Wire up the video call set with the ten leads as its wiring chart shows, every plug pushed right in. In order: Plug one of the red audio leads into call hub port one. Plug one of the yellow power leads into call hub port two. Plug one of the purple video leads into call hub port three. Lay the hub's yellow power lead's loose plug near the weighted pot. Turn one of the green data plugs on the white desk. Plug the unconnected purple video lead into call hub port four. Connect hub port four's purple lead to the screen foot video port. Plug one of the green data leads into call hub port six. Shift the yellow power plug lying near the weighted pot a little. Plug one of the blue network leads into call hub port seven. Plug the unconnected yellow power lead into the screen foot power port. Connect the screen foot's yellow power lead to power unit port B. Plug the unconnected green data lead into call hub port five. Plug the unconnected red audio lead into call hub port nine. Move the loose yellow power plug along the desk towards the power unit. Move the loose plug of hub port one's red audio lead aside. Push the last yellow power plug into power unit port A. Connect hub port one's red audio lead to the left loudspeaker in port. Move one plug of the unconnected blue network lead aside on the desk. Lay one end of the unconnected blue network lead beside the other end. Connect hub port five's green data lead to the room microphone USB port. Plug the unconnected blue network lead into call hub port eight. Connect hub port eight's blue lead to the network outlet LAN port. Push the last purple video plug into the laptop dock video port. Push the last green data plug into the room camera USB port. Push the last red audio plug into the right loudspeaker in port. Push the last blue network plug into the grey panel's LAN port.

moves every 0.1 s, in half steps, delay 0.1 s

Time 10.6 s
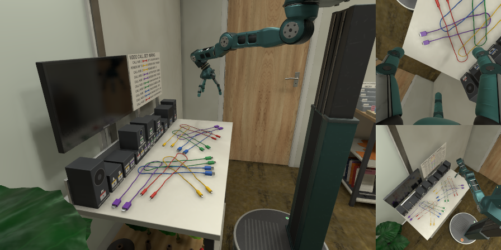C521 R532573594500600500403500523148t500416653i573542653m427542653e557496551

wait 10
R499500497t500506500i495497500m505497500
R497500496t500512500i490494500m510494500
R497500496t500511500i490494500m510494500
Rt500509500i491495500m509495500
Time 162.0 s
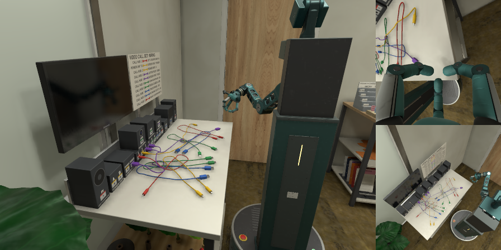C521 R570613619449582472572558538022t500481637i517510636m484510636e624595579

R489498474516496504500
R478498451526492506500
R467498427532486507500
R460498410531482509500
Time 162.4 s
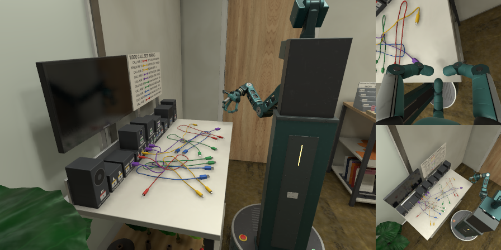C521 R567613613448583481569555547022t500481637i517510636m484510636e623601574

R458498407527482509500
R456500406522480509500
R456502406516478508500
R456504406511476505500
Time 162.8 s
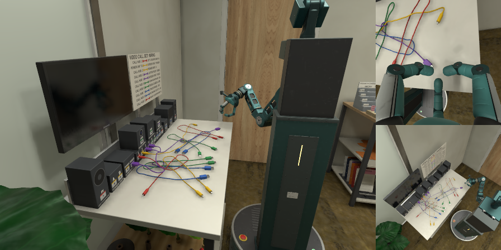C521 R557612593444583492558546567022t500481637i517510636m484509636e619611560

R457504408509474505500
R456506410506474505500
R455508408503474504500
R454508405499472502500
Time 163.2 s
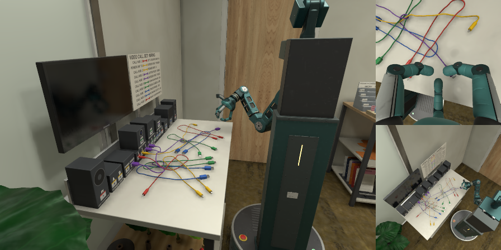C521 R548613573443581488543542580022t500481637i517510636m484509636e615615550

R456508406498470499500
R454512405496470498500
R453514407496470498500
R454514409496470495500
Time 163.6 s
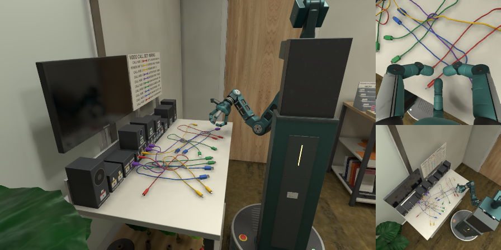C521 R538616551447581476525542587022t500481637i517510636m484510636e609616543

R456514410493470492500
R456514410491472491500
R454514409490472488500
R452514408489470481500
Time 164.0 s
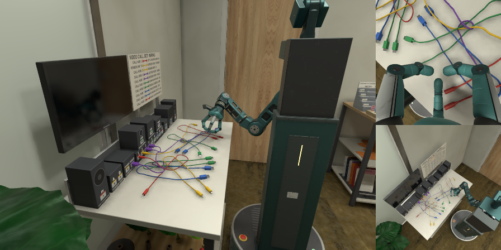C521 R528619531459583461507545589022t500481637i517510636m484510636e600614539

R452516408488472476500
R453520416488476471500
R459522425489478469500
R472516445490484475500
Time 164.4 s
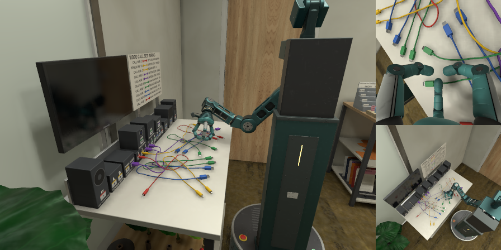C521 R518623511484584448498553585022t500481637i517510636m484510636e585606534

R483510467493492483500
R493506487496496491500
hold
hold
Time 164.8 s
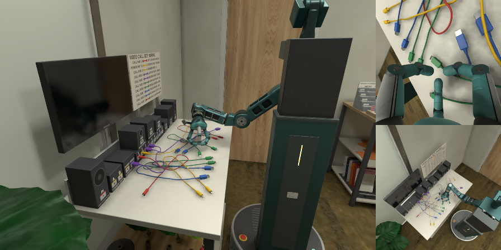C521 R514626502501581442498558581022t500481637i517510636m484510636e576598532

R500500500
hold
R500508491
R502518483
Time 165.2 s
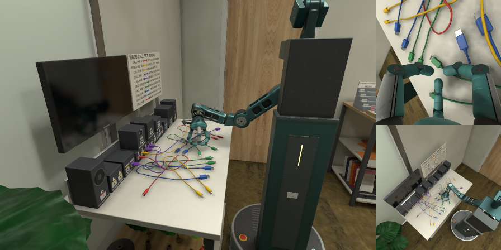C521 R514626502501581442498558581022t500481637i517510636m484510636e576598532

R502528479
R501530480500498500500
R500526487
R500518496t500504500i498499500m502499500
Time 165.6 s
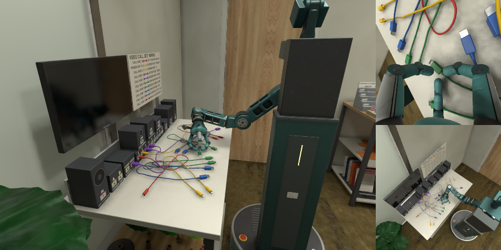C521 R514632497502581442498558581022t500481637i517510636m484509636e577600530

Rt500506500i496498500m504498500
R502504501
R501504498t500504500i496498500m504498500
Rt500504500i496498500m504498500
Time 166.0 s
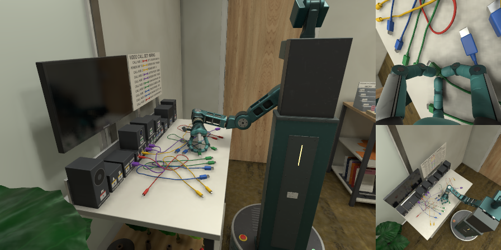C521 R514633497502581442498558581013t500486636i513508636m487508636e577600530

R500502496t500504500i496498500m504498500
R501502494t500504500i496498500m504498500
R501502494t500505500i501500500m499500500
Rt500502498i496498497m504498497
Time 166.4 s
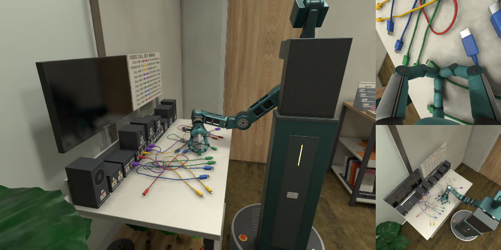C521 R514634497501582442498558581006t500491637i511506637m490506637e577600529

R500502496i495497496
Rt500501498
Rt500501499m505497497
Rt500501499i494497496m506497496
Rt500502499i493496496m506496496
R500492500t500502499i493496495m507496495
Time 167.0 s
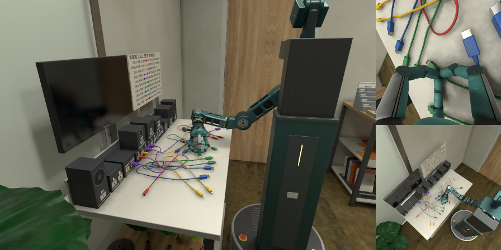C521 R514634496502581442498558581004t500493634i511506636m490506636e577600529

R500488500t500502499i492495494m508496495
R500490500t500503498i491495493m509495494
Ri491495493m509495494
Rt500504498i490494493m510494493
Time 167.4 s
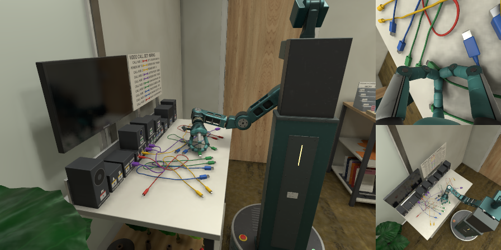C521 R514632496502581442498558581002t500494634i509505636m491505636e577600529

Ri489494492
Rt500505497m511493491
R500482500500502500500i488493490m512493490
R498458504500504500500t500506496i487493490m513493490
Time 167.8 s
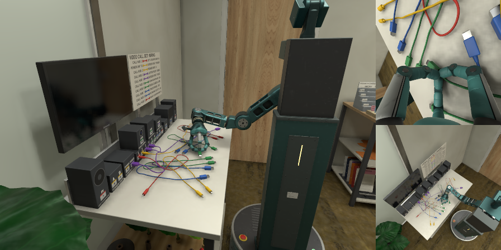C521 R514632496502581442498558581001t500495634i509505637m491505636e577600529

R488450510499514502500i486492489m514492489
R477456518497528501500
R468466524497542501500t500507495i485491488m515491488
R460474529499550502500t500508495i484491487m516491487
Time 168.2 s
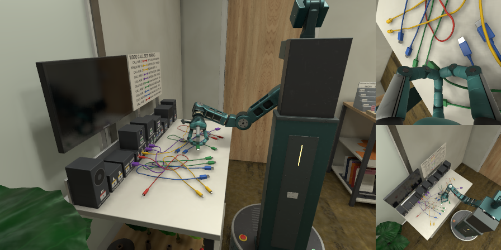C521 R511623498495581442507559581001t500495634i509505637m491505637e578601530

R457482532499552502500
R457486532499554502500t500509493i483490485m517490485
R457490532499556502500t500510492i482490484m518490484
R457492532498556504500
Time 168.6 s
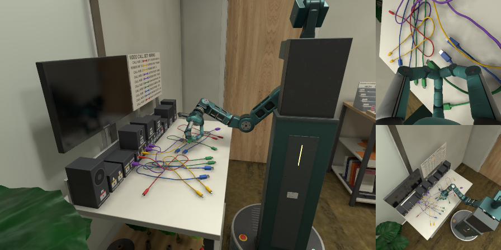C521 R502618505472581448537559572001t500495634i509505637m491505637e583605531

R455496531498556504500
R456500529499554502500
R456502529499554502500
R456506529499554502500
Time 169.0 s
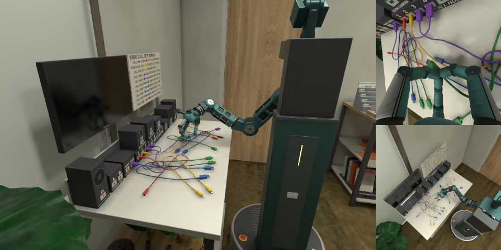C521 R491617513452580463562560550000t500495634i509505637m491505637e588609528

R456510529501554503500
R458514526501550503500
R468514519501540503500
R478510513502528501500
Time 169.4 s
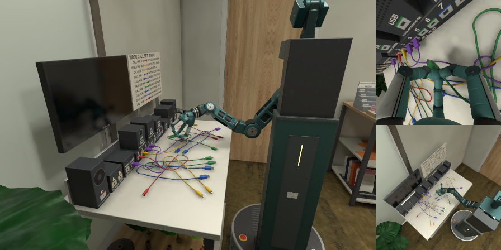C521 R481619520441579484576562521000t500495634i509505637m491505637e589611523

R487506507502516501500
hold
hold
hold
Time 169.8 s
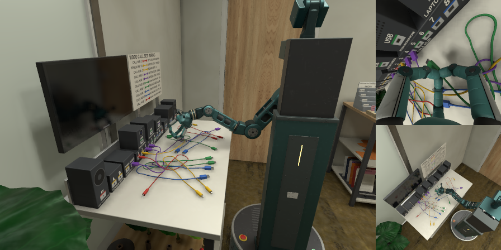C521 R478620522438578492577562511000t500495635i509505637m491505637e588610521

R501500503
B499500500
R502500505 B498500500
R501500507 B496500500
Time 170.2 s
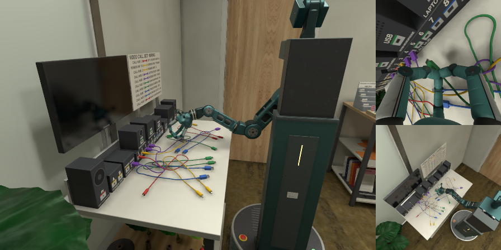C521 R478620522438578492577562511000t500495635i509505637m491505637e588611521

R503500508 B495500500
R503500511 B494500500
R503500515 B493500500
R504500518 B491500500
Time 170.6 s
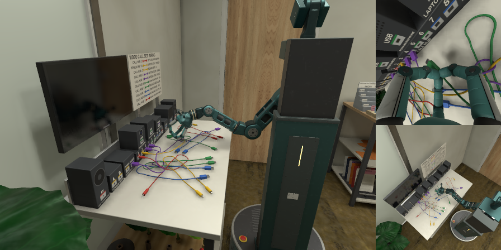C521 R478620522438578492577562511000t500495635i509505637m491505637e588611520

R504500518 B490500500
R505500521 B490500500
R507500522 B489500500
R507500526 B487500500
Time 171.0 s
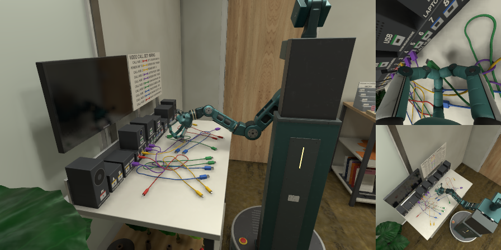C521 R478620522438578492577562512000t500495635i509505637m491505637e587611518

R504500527 B486500500
R504500527 B486500500
R506500528 B485500500
R509500531 B484500500
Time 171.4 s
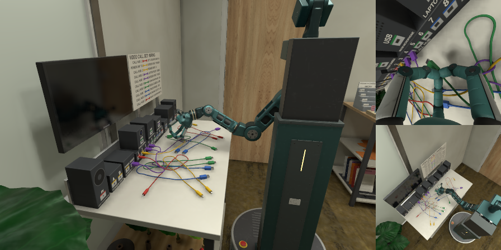C521 R478620522438578492577562511000t500495635i509505637m491505637e587611515

R509498531 B484500501
R507498530 B484500501
R506500532 B484500500
R508500533 B483500500
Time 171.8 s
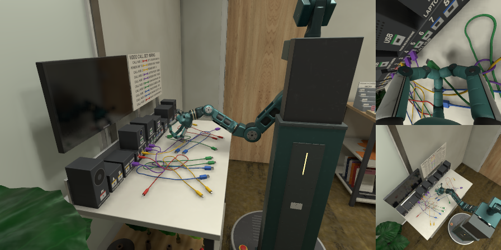C521 R478620522438578492577562512000t500495635i509505637m491505637e586611511

R510500534 B483500500
R509500531 B483500500
R506500532 B484500500
R506500532 B484500500
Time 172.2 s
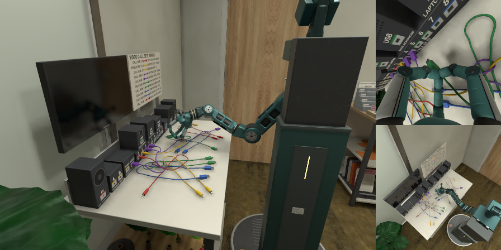C521 R478620522438578492577562512000t500495635i509505637m491505637e585610507

R507500530 B484500500
R507500530 B485500500
R508498529500502500500 B486500500
R506498528 B486500500
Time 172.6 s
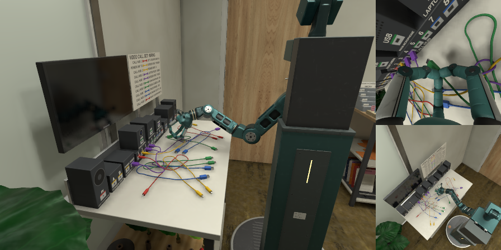C521 R478620522438578492577562512000t500495635i509505637m491505637e583610503

R505498525 B486500500
R506500523 B487500500
R506502523 B489500500
R505500521 B490500500
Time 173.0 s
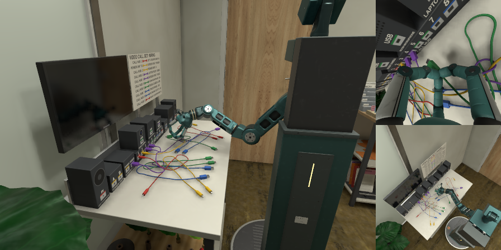C521 R478620522438578493578562511000t500495635i509505638m491505638e582609500

R504500518 B491500500
R503500515 B492500500
R503500513 B493500500
R503498511 B494500500
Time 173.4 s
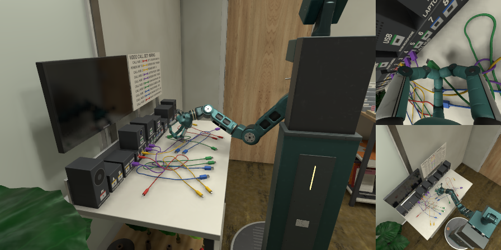C521 R478620522438578493578562511000t500495635i509505638m491505638e581608498

R502498510 B496500500
R501500507 B497500500
hold
R502500501
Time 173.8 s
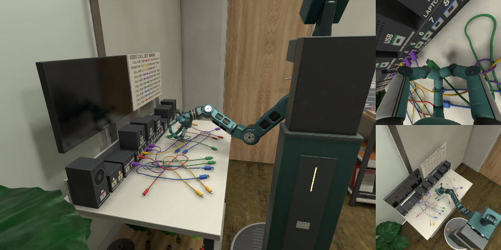C521 R478620522438578493578562511000t500495635i509505638m491505638e581608497

hold
hold
hold
R498502499500508500500
R496506500500518500500
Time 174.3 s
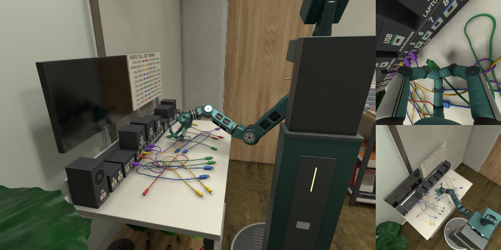C521 R478620522438578493578562511000t500495635i509505638m491505638e581608497

R494512499499530502500
R489516499499540502500
R479520503499538502500
R469520504500530500500
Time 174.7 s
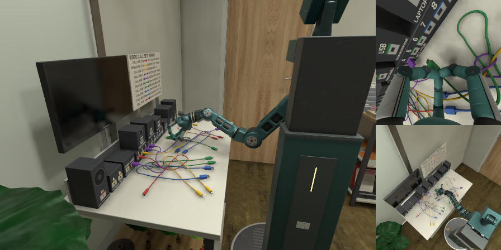C521 R476623523438578505578562494000t500495635i509505638m491505638e582611492

R460520509500518500500
R454516510
R462510508502502501500
R477504506
